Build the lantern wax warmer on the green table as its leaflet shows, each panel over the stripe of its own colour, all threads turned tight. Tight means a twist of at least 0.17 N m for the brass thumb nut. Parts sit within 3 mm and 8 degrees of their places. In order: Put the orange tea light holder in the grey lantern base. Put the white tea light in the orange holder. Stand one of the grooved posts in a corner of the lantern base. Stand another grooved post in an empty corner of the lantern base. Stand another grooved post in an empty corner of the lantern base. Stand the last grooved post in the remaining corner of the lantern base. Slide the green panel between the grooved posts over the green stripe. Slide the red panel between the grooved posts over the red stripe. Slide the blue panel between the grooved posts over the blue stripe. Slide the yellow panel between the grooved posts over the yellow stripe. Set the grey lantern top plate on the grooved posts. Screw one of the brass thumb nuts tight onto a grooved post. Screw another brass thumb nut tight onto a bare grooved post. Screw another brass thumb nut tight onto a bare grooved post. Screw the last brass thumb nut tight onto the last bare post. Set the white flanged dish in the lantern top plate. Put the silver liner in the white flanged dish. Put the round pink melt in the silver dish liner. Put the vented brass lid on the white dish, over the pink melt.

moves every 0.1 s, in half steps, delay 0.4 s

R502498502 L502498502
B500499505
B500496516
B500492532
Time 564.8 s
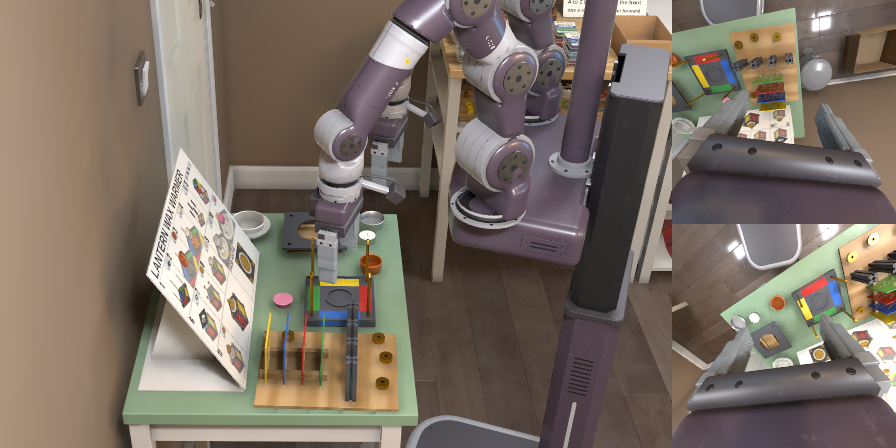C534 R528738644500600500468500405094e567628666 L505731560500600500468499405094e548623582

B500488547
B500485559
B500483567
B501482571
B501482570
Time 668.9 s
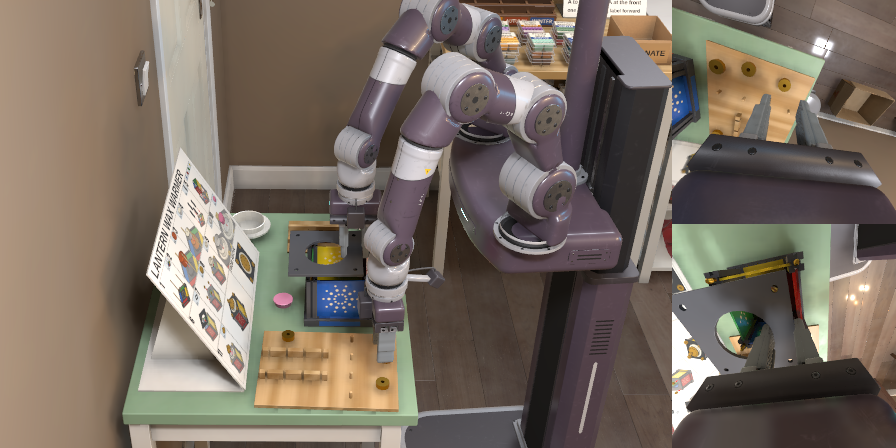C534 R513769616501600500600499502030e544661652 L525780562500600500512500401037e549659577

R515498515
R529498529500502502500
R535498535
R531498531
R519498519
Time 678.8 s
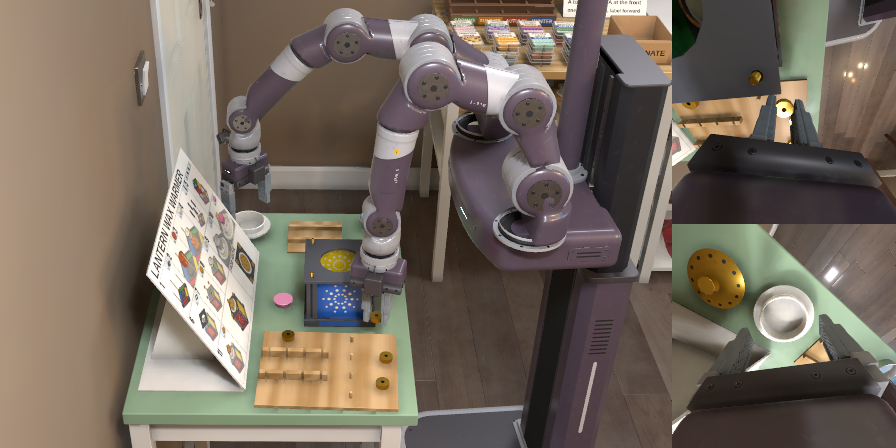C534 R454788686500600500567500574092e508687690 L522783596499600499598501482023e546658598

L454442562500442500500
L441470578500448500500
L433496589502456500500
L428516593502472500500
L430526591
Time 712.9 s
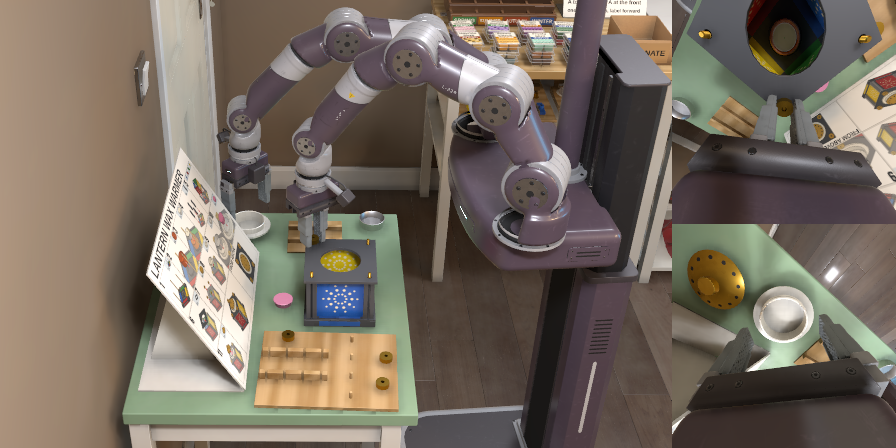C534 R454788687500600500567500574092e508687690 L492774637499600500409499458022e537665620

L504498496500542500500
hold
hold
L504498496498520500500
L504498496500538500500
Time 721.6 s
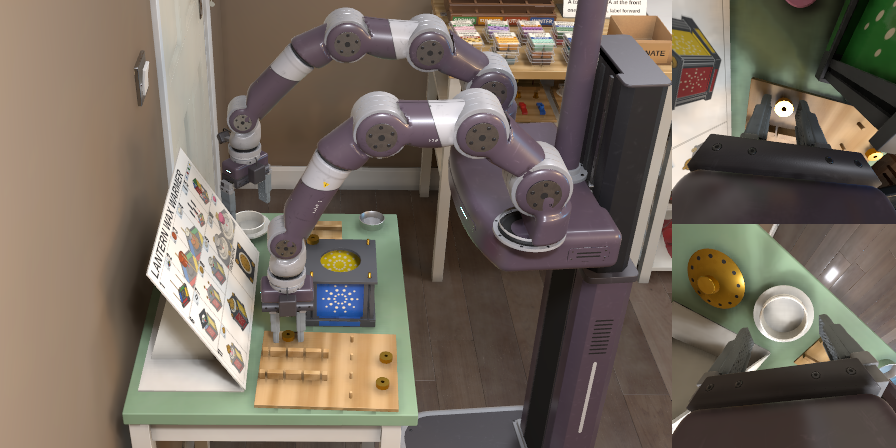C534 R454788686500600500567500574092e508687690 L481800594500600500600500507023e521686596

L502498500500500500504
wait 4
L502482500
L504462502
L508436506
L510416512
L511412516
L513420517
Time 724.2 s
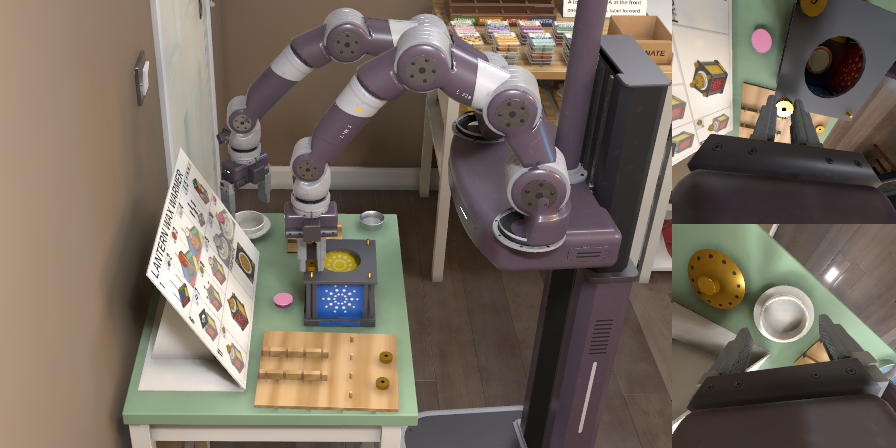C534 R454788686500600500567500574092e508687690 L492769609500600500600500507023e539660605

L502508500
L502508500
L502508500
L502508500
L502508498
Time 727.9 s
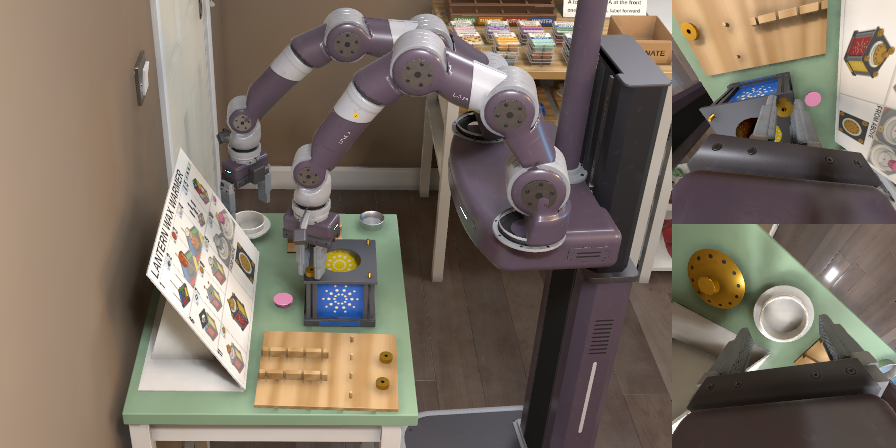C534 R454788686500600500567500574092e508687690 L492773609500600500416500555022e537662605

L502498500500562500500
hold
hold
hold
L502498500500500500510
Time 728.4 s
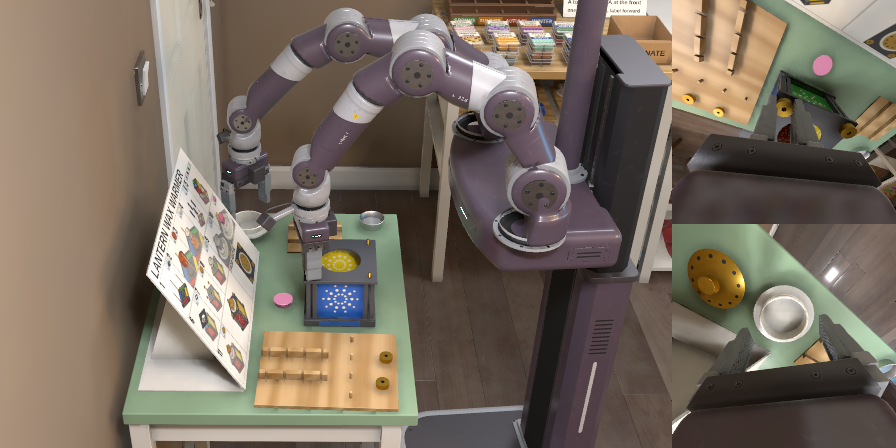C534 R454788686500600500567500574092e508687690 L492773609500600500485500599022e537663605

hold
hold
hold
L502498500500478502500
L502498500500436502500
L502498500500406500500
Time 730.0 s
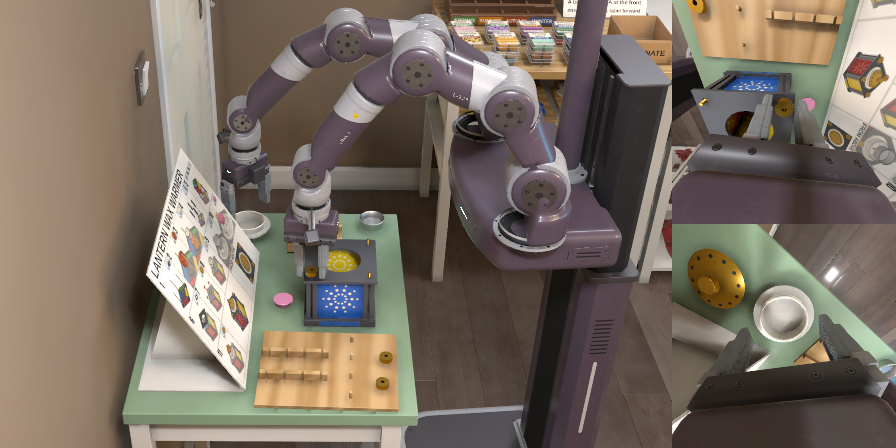C534 R454788686500600500567500574092e508687690 L492773609500600500400500494032e537662605

L502498500500396500500
L502498500500394500500
L502500498500394500500
L502500498500394500500
L502498500500394500500
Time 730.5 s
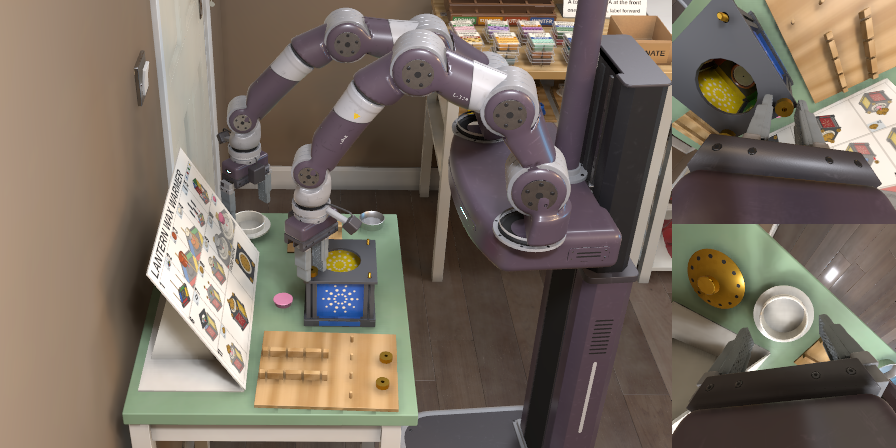C534 R454788686500600500567500574092e508687690 L492773609500600500449500414032e537662605

L504498500500394500500
L504498500500394500500
L502498500500396500500
L500498500500396500500
L502498500500394500500
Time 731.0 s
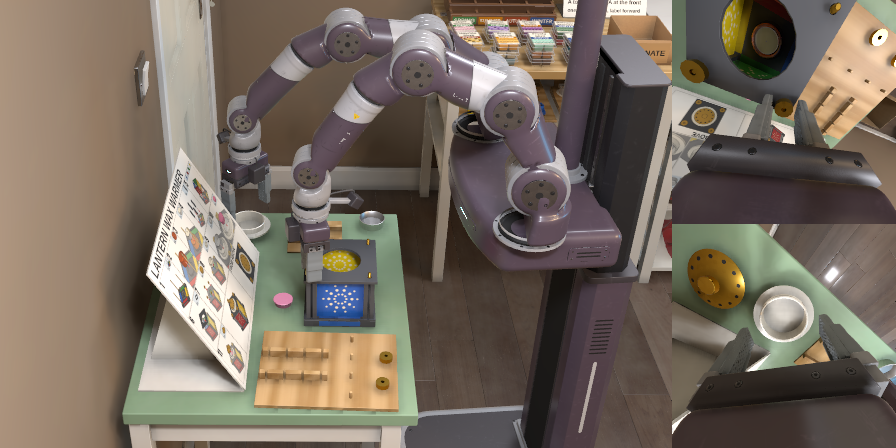C534 R454788686500600500567500574092e508687690 L492773609500600500543500410032e537662605

L502498500498394500500
L502498500498394500500
L502498500500394500500
L502500498500396500500
L502500498500396500500
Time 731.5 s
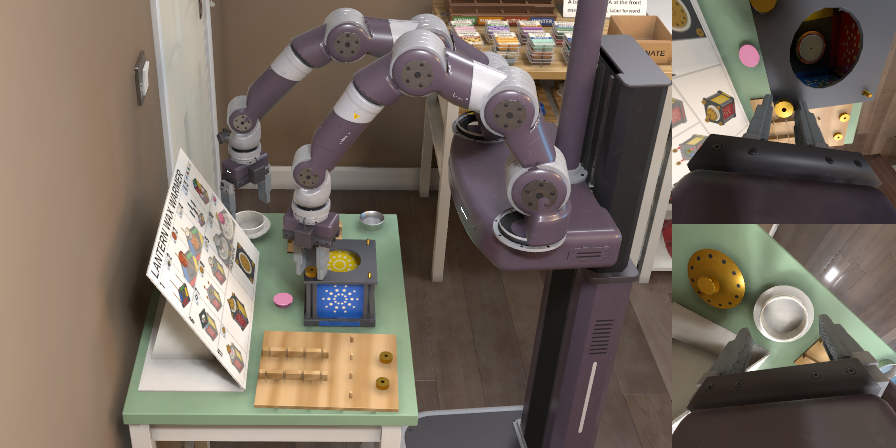C534 R454788686500600500567500574092e508687690 L492773609500600500599500486032e537662605

L502498500500416500500
L504498500498458500500
hold
L502498500
L502498500500502502485
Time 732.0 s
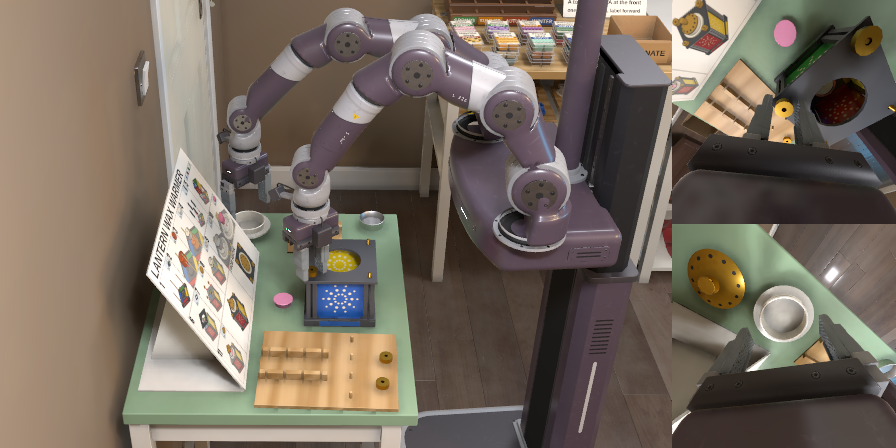C534 R454788686500600500567500574092e508687690 L492773609500600500568500573032e537663605

hold
hold
hold
L504498500500524500494
L504498500502564500500
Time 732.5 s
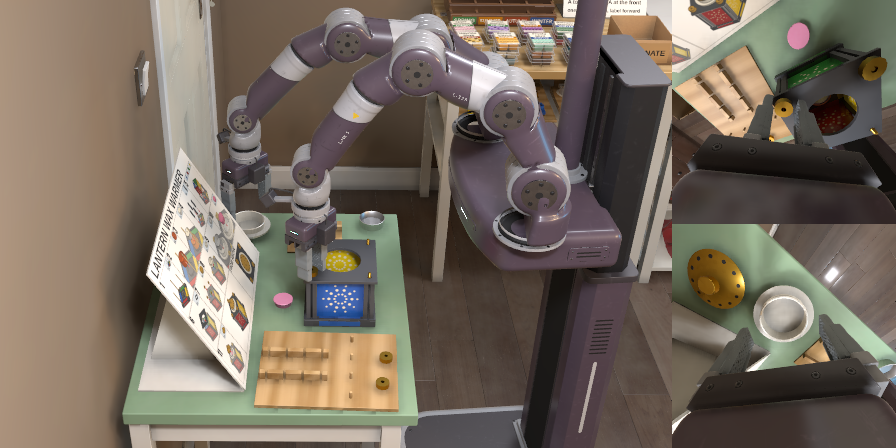C534 R454788686500600500567500574092e508687690 L492773609500600500560501580022e537662605

L504498500502594500500
L504498500500606500500
L504498500500608498500
L504498500502608498500
L504498500502606500500
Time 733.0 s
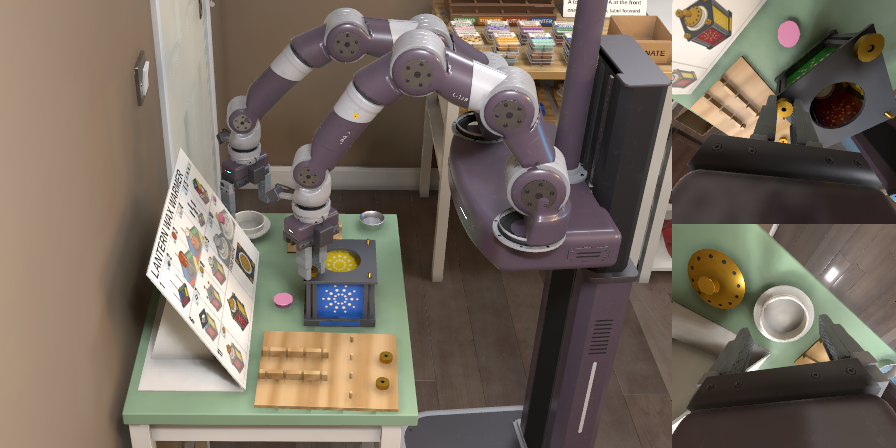C534 R454788686500600500567500574092e508687690 L492773609500600500587501550022e537662605

L504498500500606498500
L504498500500606498500
L504498500502606500500
L504498500500606500500
L504498500500606498500
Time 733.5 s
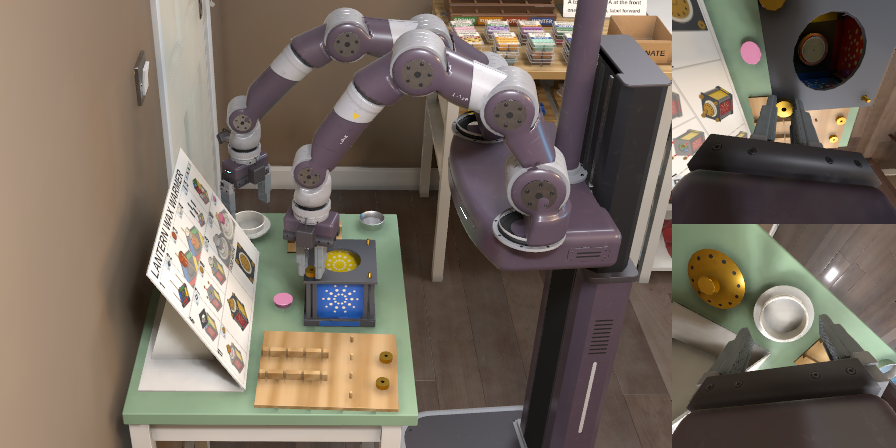C534 R454788686500600500567500574092e508687690 L492773609500600500589500455022e537662605

L504498500500606498500
L504498500500606500500
L504498500500606500500
L504498500500606498500
L504498500500606498500
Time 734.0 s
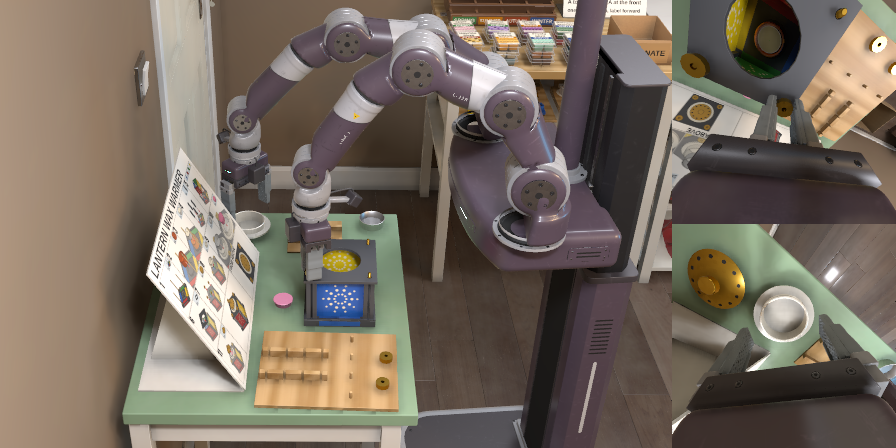C534 R454788686500600500567500574092e508687690 L492773609500600500512500401022e537662605

L504498500502606500500
L504498500502606500500
L504498500500604498500
L504498500500604498500
L504498500500606500500
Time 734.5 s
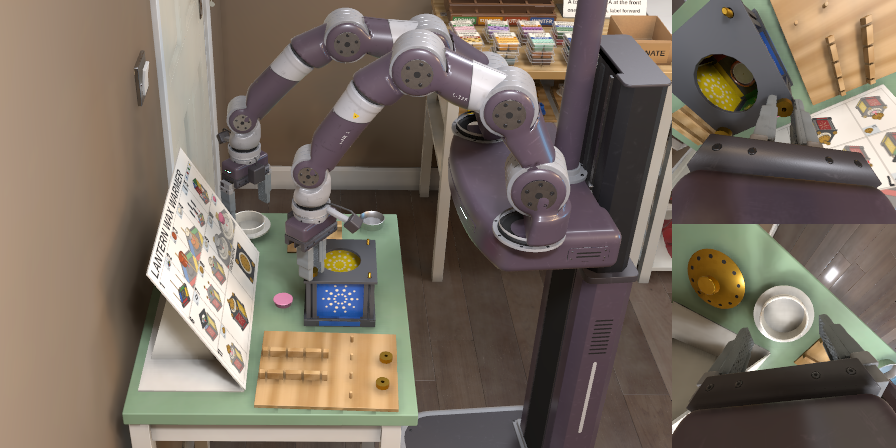C534 R454788686500600500567500574092e508687690 L492773609500600500424499435022e537662605

L504498500502606500500
L504498500502606498500
L504498500500606500500
L504498500500606500500
L504498500500606500500
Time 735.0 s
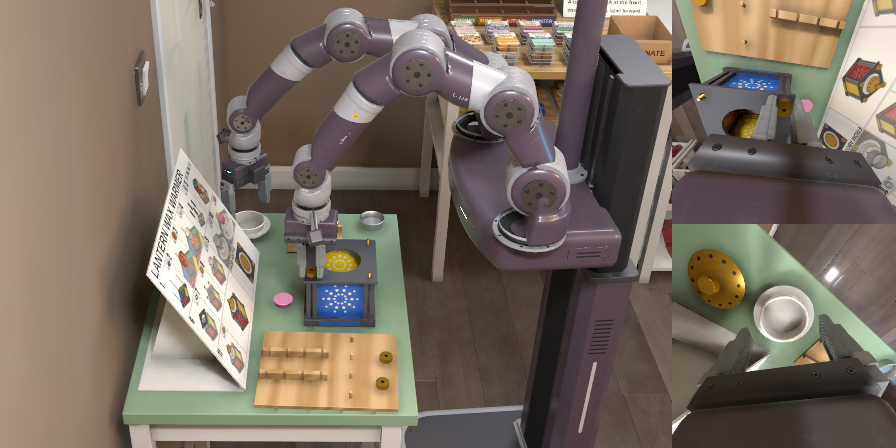C534 R454788686500600500567500574092e508687690 L492773609500600500401500517022e537662605

L504498500500606500500
L504498500500584498500
L504498500500540500500
L504498500500510500500
hold
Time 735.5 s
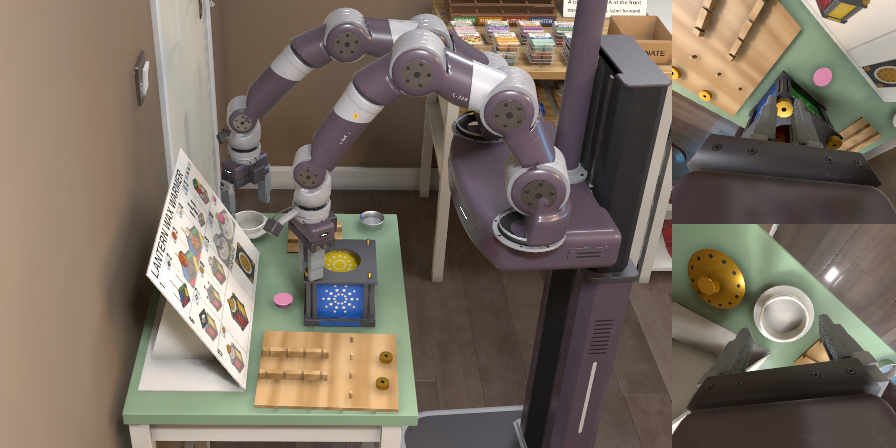C534 R454788686500600500567500574092e508687690 L492773609500600500460500591022e537662605

hold
L504498500500500498510
hold
L502498500
hold
L500500500500476500500
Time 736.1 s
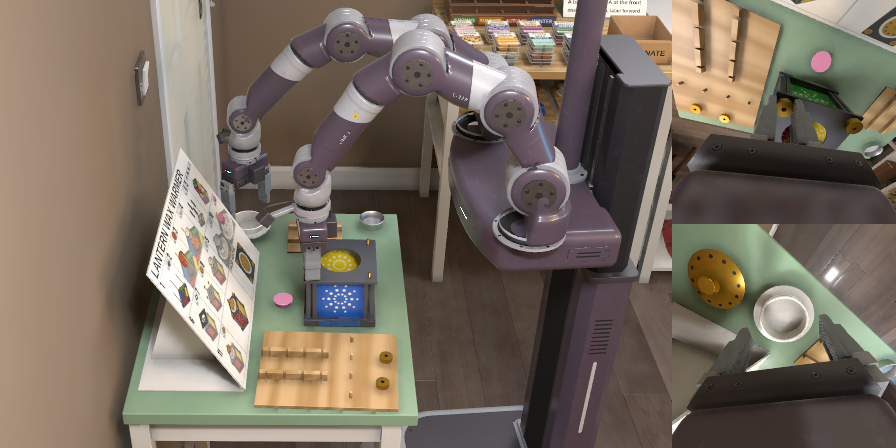C534 R454788686500600500567500574092e508687690 L492773609499600499487500599022e537662605

L502500500500434502500
L502498500500404502500
L502498498500394500500
L502498498500394500500
L502498500500394500500
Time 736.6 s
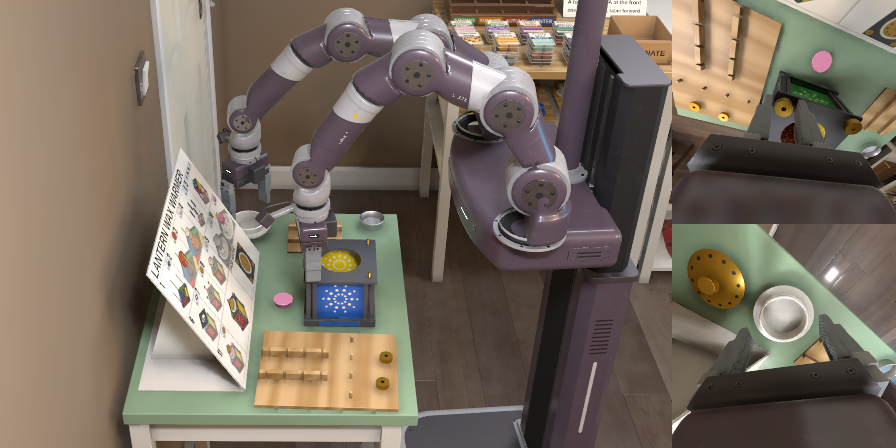C534 R454788686500600500567500574092e508687690 L492773609500600500474501597032e537663605

L502498500498394500500
L502498500498394500500
L502498500500396500500
L502498500500396500500
L502498500500394500500
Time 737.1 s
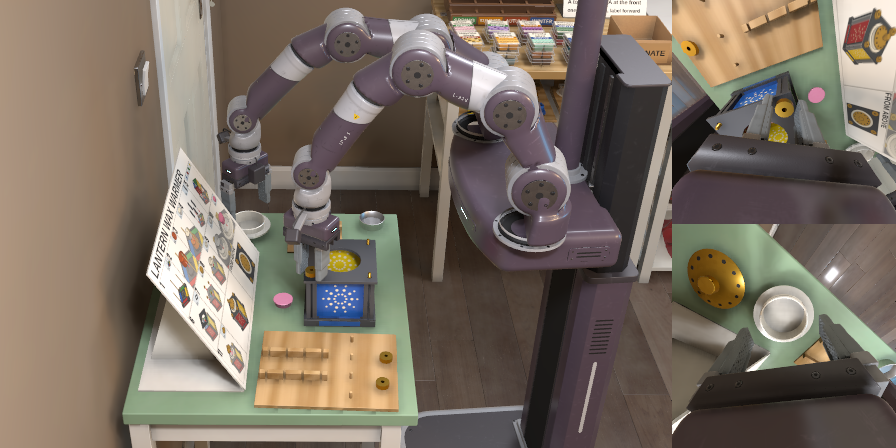C534 R454788686500600500567500574092e508687690 L492773609500600500406500533032e537663605

L502498500500394500500
L502498500500394500500
L502500500500394500500
L502500500498394500500
L504498498498394500500
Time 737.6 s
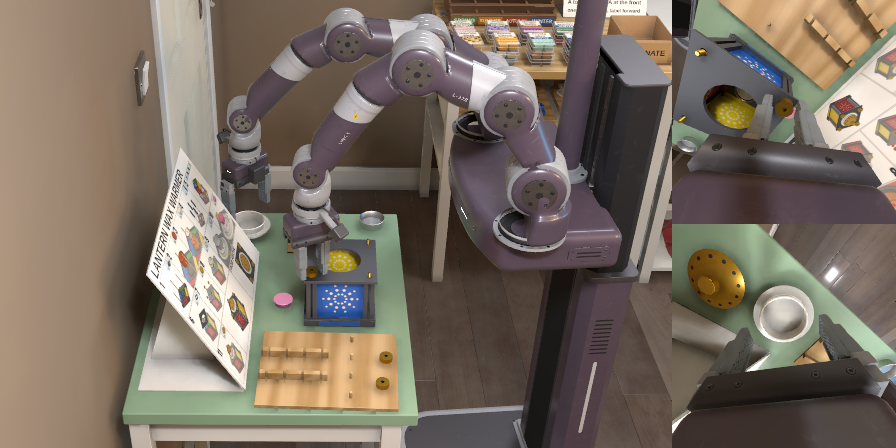C534 R454788686500600500567500574092e508687690 L492773609500600500420500440032e537663605

L502498500500394500500
L502498500500394500500
L502498500500394500500
L502498500500396500500
L502498498500394500500
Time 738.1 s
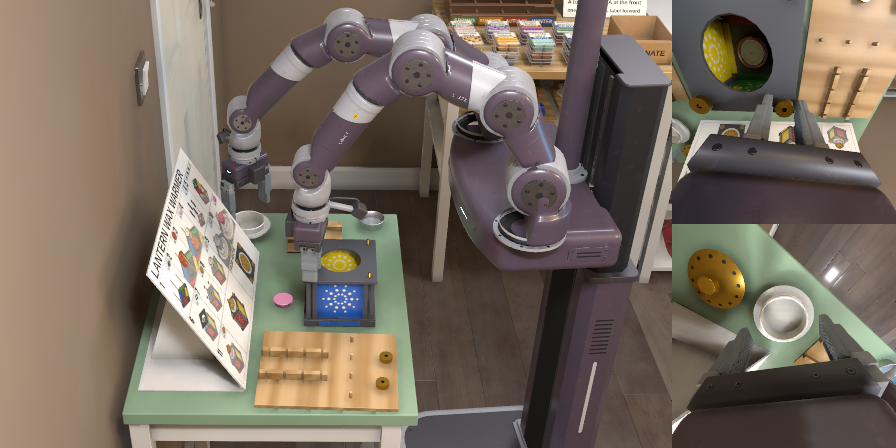C534 R454788686500600500567500574092e508687690 L492773609500600499505499400032e537663605

L502498498500394500500
L502498500500394500500
L502498500498394500500
L502500500498394500500
L502500500498394502500
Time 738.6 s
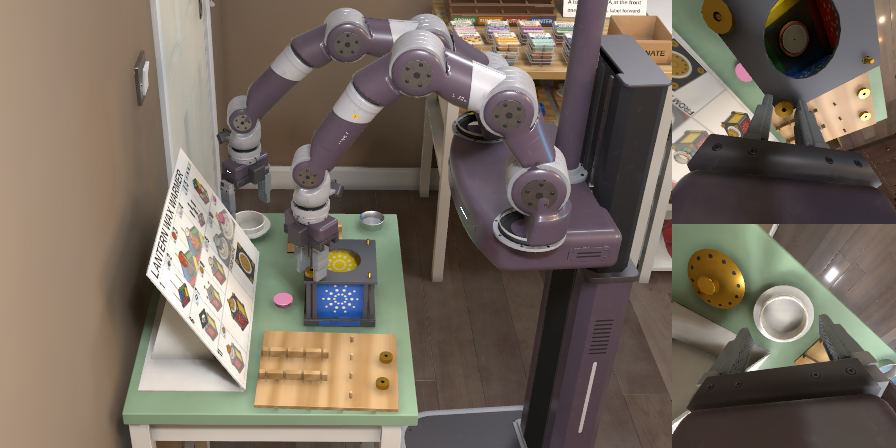C534 R454788686500600500567500574092e508687690 L492773609500600500586500449032e537663605

L504498500500396502500
L504498500500396500500
L502498500500418500500
L500498500500458500500
hold
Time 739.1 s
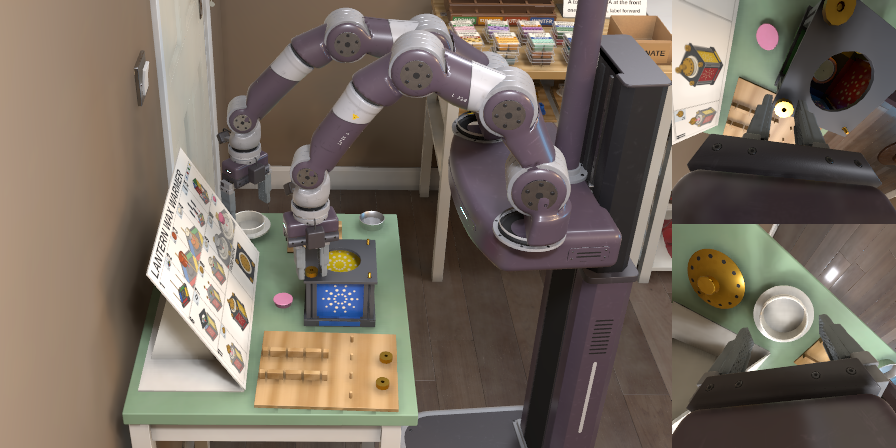C534 R454788686500600500567500574092e508687690 L492773609500600500590500544032e537663605

hold
L502498500498502500486
hold
hold
hold
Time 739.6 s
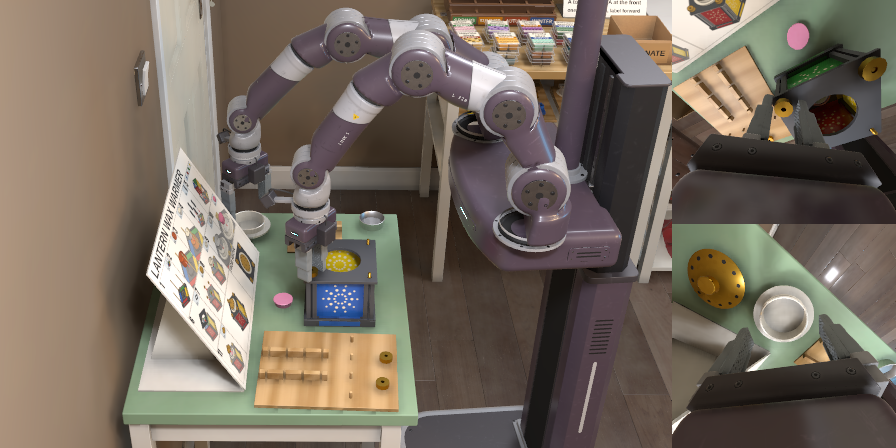C534 R454788686500600500567500574092e508687690 L492773609500600500560500580032e536663605

L504498500500524502493
L504498500502566500504
L504498500502594500500
L504498500502604500500
L504498500502606500500
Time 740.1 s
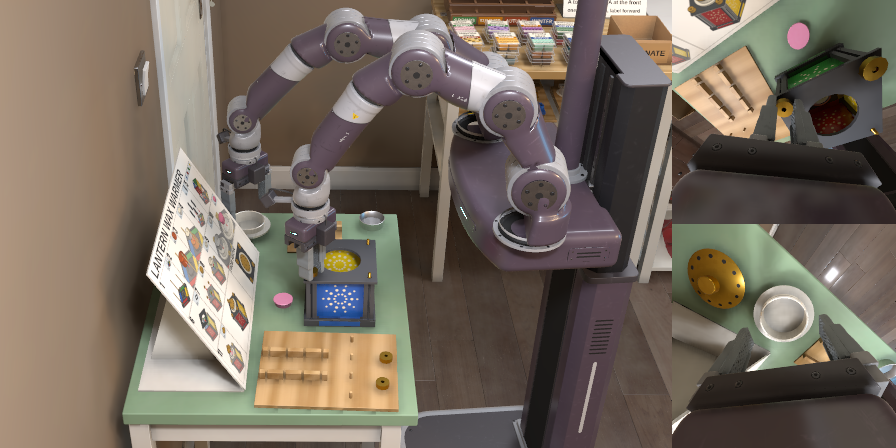C534 R454788686500600500567500574092e508687690 L492773609500600500565500576022e537663605

L504498500500606500500
L504498500500606500500
L504498500502606500500
L504498500502606498500
L504498500500606498500
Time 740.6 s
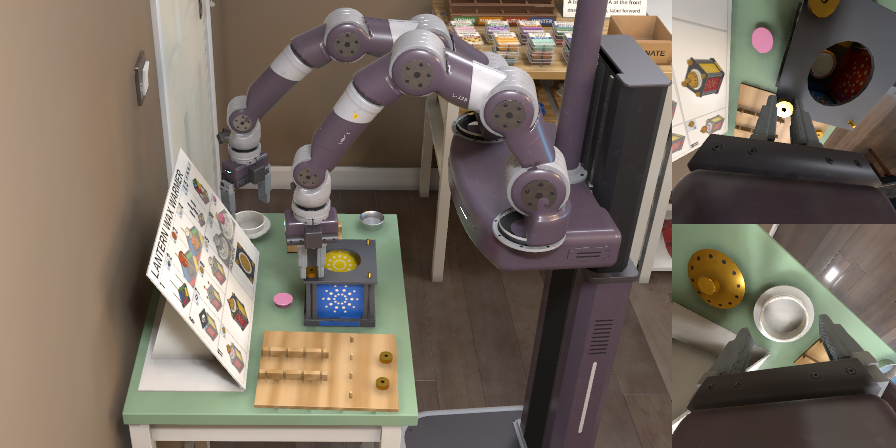C534 R454788686500600500567500574092e508687690 L492773609500600500600500492022e537662605

L504498500500604500500
L504498500500606500500
L504498500500606500500
L504498500500606500500
L504498500500606500500
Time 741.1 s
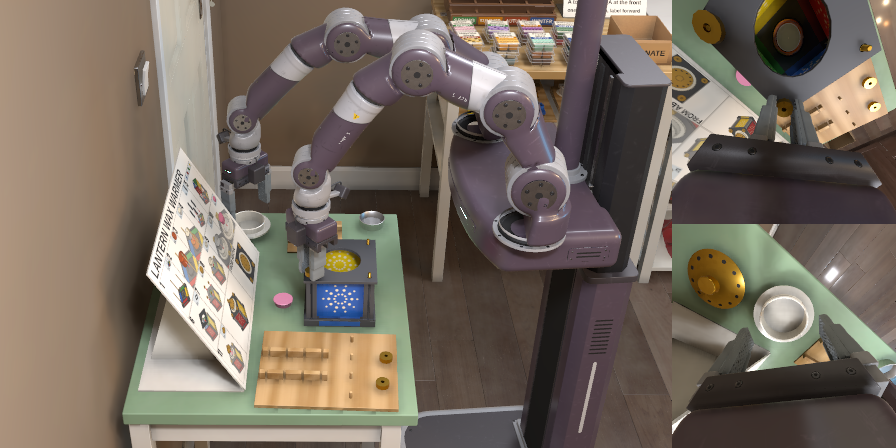C534 R454788686500600500567500574092e508687690 L492773609500600500549500413022e537662605

L504498500500606500500
L504498500500606498500
L504498500502606498500
L504498500502606500500
L504498500500606500500
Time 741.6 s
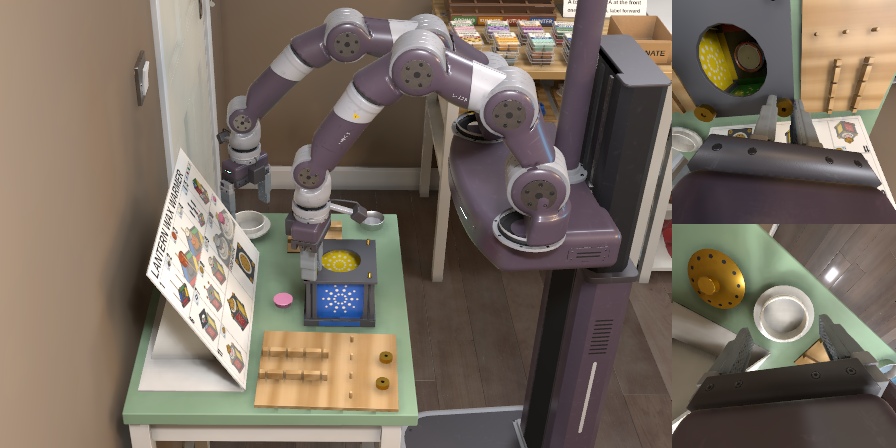C534 R454788686500600500567500574092e508687690 L492773609500600500455499411022e537662605

L504498500500606500500
L504498500500606500500
L504498500500606500500
L504498500500606500500
L504498500502606500500
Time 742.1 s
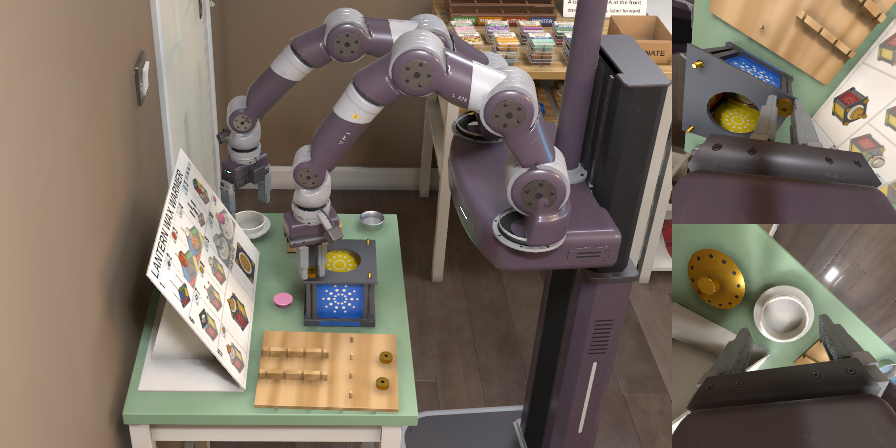C534 R454788686500600500567500574092e508687690 L492773609500600500401500488022e537663605

L504498500502604500500
L504498500500604500500
L504498500500606500500
L504498500500584500500
L504498500500542500500
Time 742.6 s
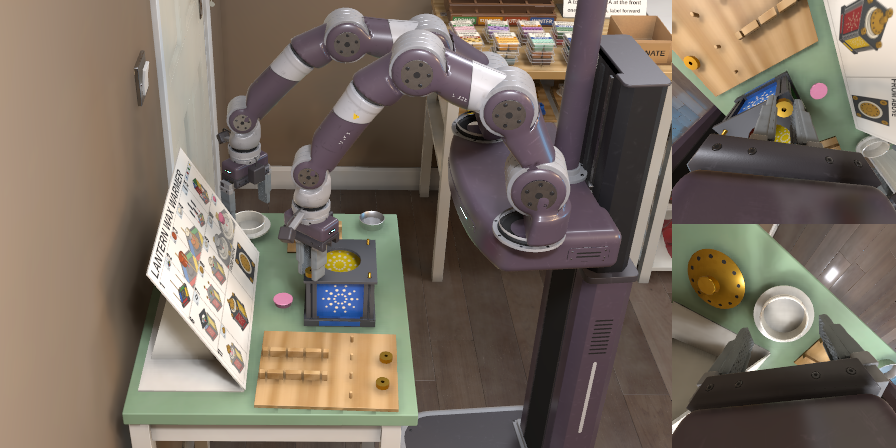C534 R454788686500600500567500574092e508687690 L492773609500600500435500576022e537663605

hold
hold
L504498500500498500510
hold
hold
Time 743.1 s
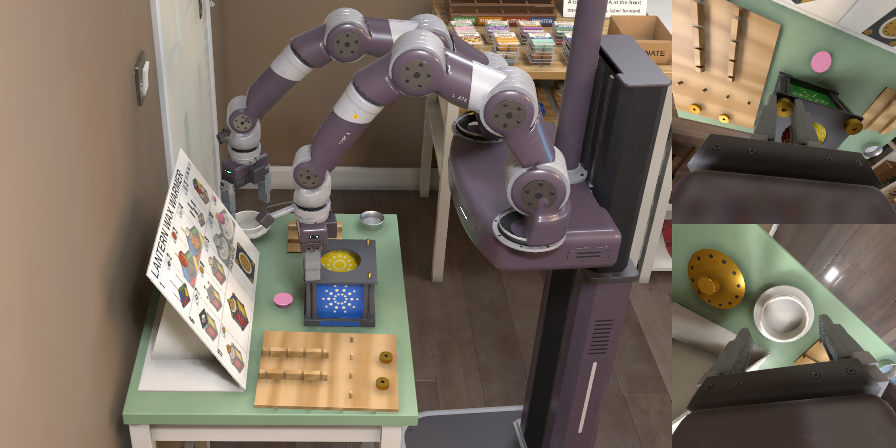C534 R454788686500600500567500574092e508687690 L492774609500600500487500599022e537663605

hold
L500500500500492500500
L500500500500456500500
L502498500500418500500
L502498498500398500500
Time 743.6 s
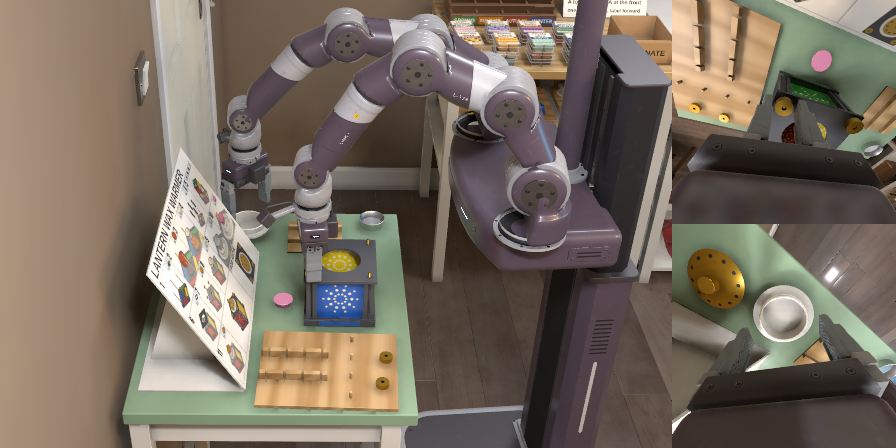C534 R454788686500600500567500574092e508687690 L492773609500600500486500599032e537663605

L502498498500394500500
L502498500500394500500
L502498500498394500500
L502498500498394500500
L502498500500394500500
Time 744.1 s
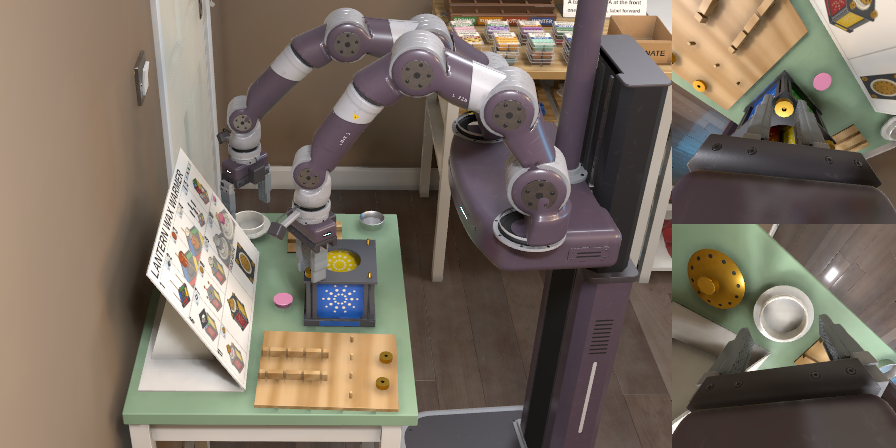C534 R454788686500600500567500574092e508687690 L492774609500600500425500567032e537663605

L502498500500396500500
L502498500500396500500
L502500500500394500500
L502500500500394500500
L502498500500394500500
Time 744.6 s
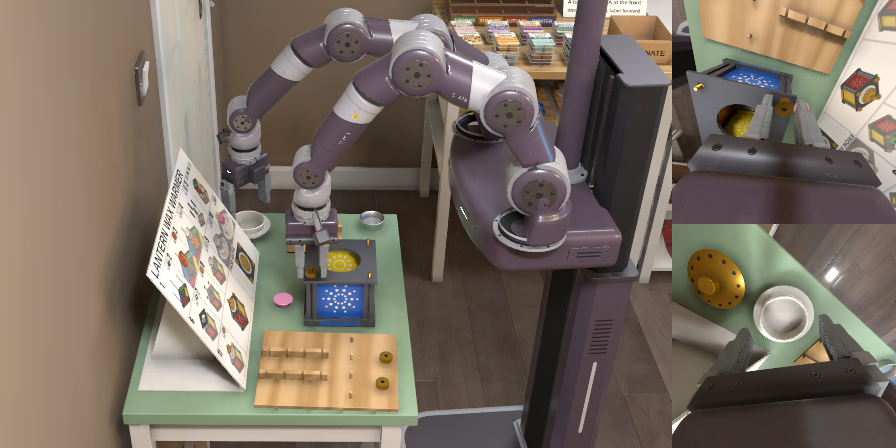C534 R454788686500600500567500574092e508687690 L492773609500600500403500475032e537663605

L502498500498394500500
L504498498498394500500
L502498498500394500500
L502498500500394500500
L502498500500394500500
